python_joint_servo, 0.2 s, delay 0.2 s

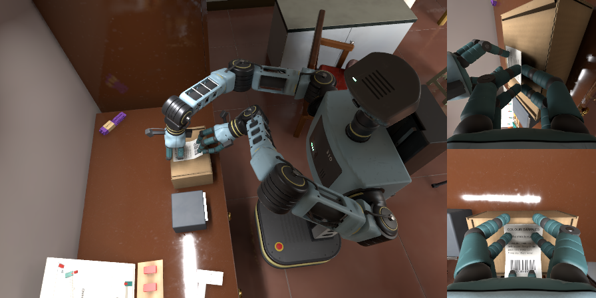R joints 90 23 -72 73 -104 98 -46, 595 -115 107, 21 1 -98, 5 -100 0, 34, tips 19 -25 131, 19 25 131, -19 25 131, -19 -25 131. L joints 118 -11 -109 94 62 -82 114, 496 -121 110, 83 4 -56, -56 -3 -83, 0, tips 19 5 130, 19 -6 130, -19 -7 130, -19 5 130. Torso joints 614. Base. Camera 475 381 944, -6 -50 -86, -99 11 0
right.servo_j([1.568, 0.399, -1.262, 1.269, -1.824, 1.716, -0.798])
right.gripper.move(0.034)
right.move_thumb(0.019, -0.025, 0.131)
right.move_index(0.019, 0.025, 0.131)
right.move_middle(-0.019, 0.025, 0.131)
right.move_ring(-0.019, -0.025, 0.131)
left.servo_j([2.053, -0.197, -1.902, 1.638, 1.081, -1.438, 1.985])
left.gripper.move(0.000)
left.move_thumb(0.019, 0.005, 0.130)
left.move_index(0.019, -0.006, 0.130)
left.move_middle(-0.019, -0.007, 0.130)
left.move_ring(-0.019, 0.005, 0.130)
torso.move(0.614)
base.move(0.000, 0.000, 0.000)

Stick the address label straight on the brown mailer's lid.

right.servo_j([1.549, 0.403, -1.269, 1.271, -1.831, 1.697, -0.798])
right.gripper.move(0.033)
left.servo_j([2.045, -0.193, -1.900, 1.629, 1.087, -1.430, 1.974])
left.move_thumb(0.019, -0.002, 0.127)
left.move_index(0.019, 0.008, 0.123)
left.move_middle(-0.019, 0.008, 0.123)
left.move_ring(-0.019, -0.007, 0.124)
